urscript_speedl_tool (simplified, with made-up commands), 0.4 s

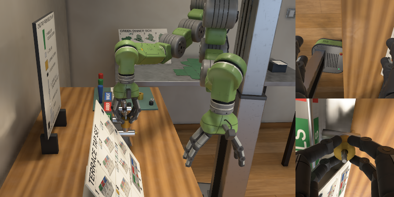R -62 503 983, 1 100 0, 96 -1 28, 8, tips 19 -12 145, 18 12 145, -18 15 146, -18 -16 146. L 204 459 673, 0 100 0, -100 0 -7, 126, tips 18 74 147, 18 -74 147, -18 -74 147, -18 74 147. Base. Camera 648, 2 39 92, 100 -4 0

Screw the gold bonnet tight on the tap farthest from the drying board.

right: speedl(in_tool([0.001, 0.000, 0.001, 0.01, 0.01, 2.06]), a=5)
right: rq_move(255)
right: set_thumb([0.000, 0.000, 0.000])
right: set_index([0.000, 0.000, 0.000])
right: set_middle([0.000, 0.000, 0.000])
right: set_ring([0.000, 0.000, 0.000])
left: speedl(in_tool([0.000, 0.000, 0.000, 0.00, 0.00, 0.00]), a=5)
left: rq_move(0)
left: set_thumb([0.000, 0.000, 0.000])
left: set_index([0.000, 0.000, 0.000])
left: set_middle([0.000, 0.000, 0.000])
left: set_ring([0.000, 0.000, 0.000])
set_base([0.000, 0.000, 0.000])
